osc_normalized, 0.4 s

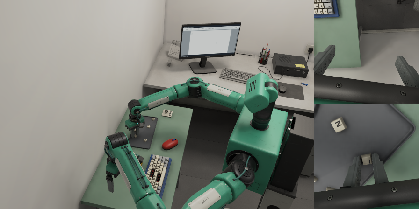R 729 -92 20, 0 0 -100, 47 88 0, 21. L 520 430 273, 0 0 -100, 0 100 0, 110. Base. Camera 34 1175 1317, 32 -74 -59, -90 -43 4

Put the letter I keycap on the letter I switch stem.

[-0.001, 0.000, 0.015, -0.001, 0.000, -0.005, 1.00, -0.002, 0.001, 0.001, 0.000, 0.000, 0.000, -1.00, 0.000, 0.000, 0.000]
